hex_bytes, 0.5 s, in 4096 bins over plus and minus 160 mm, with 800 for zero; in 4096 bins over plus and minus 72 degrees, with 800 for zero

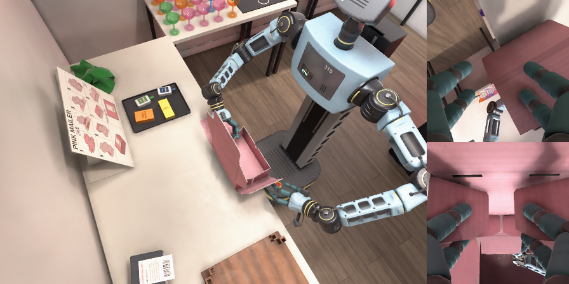R 85 1009 588, 34 58 -74, 91 0 42, 55, tips 19 -36 131, 19 35 130, -19 36 131, -19 -41 131. L 277 981 344, -50 57 65, -85 -49 -22, 55, tips 19 36 131, 19 -36 131, -19 -36 131, -19 35 131. Base. Camera 1886, 2 87 49, 100 -2 0

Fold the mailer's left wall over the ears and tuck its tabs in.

80080080080080080056E7F87A180A80088F80C80087E80D80078E80D768A0CA3496F80FC42800800800800800800800800800800800813807800800800
